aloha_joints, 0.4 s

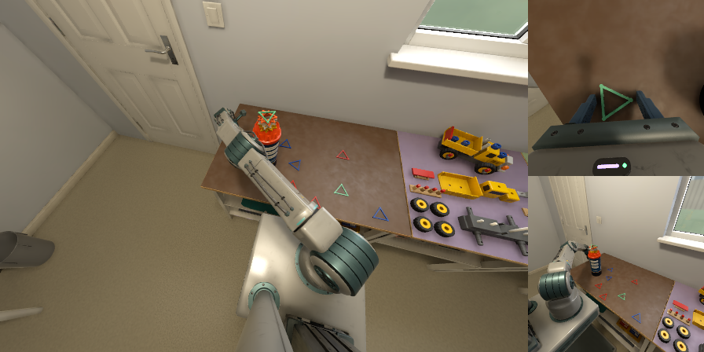R joints -56 84 -32 40 11 54 77, 626 454 758, 34 -20 -92, -50 -87 0, 73. Torso joints 545. Base. Camera -13 166 1539, 47 12 -87, 24 -97 0
[-0.974, 1.470, -0.558, 0.707, 0.189, 0.938, 1.341, 0.66, 0.545, 0.000, 0.000, 0.000]

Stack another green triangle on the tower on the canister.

[-0.973, 1.476, -0.558, 0.700, 0.189, 0.940, 1.344, 0.45, 0.545, 0.000, 0.000, 0.000]
